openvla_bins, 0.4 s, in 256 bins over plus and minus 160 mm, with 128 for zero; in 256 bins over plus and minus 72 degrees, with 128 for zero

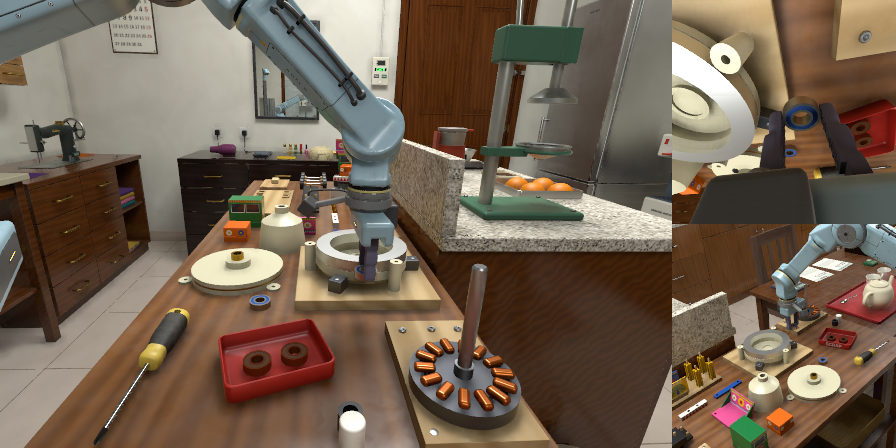R 45 59 556, -3 95 31, 11 31 -95, 33. Base. Camera 312, 2 -95 -31

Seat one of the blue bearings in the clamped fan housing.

127 88 192 129 102 119 2 128 128 128
